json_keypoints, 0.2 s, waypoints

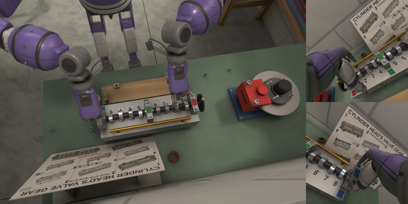R 598 -77 174, 0 0 -100, 100 0 0, 47, tips 15 4 125, 15 88 125, 6 45 63, -10 43 56. L 567 192 192, 0 0 -100, -100 1 0, 57, tips 15 3 124, 15 -95 125, 6 -43 75, -10 -40 66. Base. Camera 843 51 868, -35 9 -93, 19 98 3
{"right": {"points": [597.5, -77.4, 293.9, 564.4, -77.5, 173.8, 631.2, -77.5, 173.9], "thumb": [14.7, 4.4, 124.7], "index": [14.9, 87.9, 125.5], "middle": [6.2, 44.5, 62.6], "ring": [-9.8, 42.6, 56.4]}, "left": {"points": [566.9, 191.1, 312.0, 528.8, 191.9, 191.8, 605.8, 191.4, 192.1], "thumb": [14.6, 2.8, 124.4], "index": [14.8, -95.3, 125.4], "middle": [6.4, -43.1, 74.5], "ring": [-9.7, -40.0, 66.0]}, "base": [0.0, 0.0, 0.000]}

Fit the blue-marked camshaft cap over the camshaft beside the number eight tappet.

{"right": {"points": [597.1, -75.5, 289.9, 571.5, -75.6, 169.9, 623.3, -75.6, 170.0], "thumb": [15.8, 21.6, 123.8], "index": [15.9, 71.8, 124.8], "middle": [6.2, 44.6, 62.5], "ring": [-9.8, 41.8, 57.1]}, "left": {"points": [566.9, 191.1, 311.8, 528.9, 191.9, 191.7, 605.7, 191.4, 192.0], "thumb": [14.7, 3.1, 124.4], "index": [14.8, -94.7, 125.3], "middle": [6.4, -43.2, 73.8], "ring": [-9.8, -40.0, 66.1]}, "base": [0.1, 0.1, 0.000]}
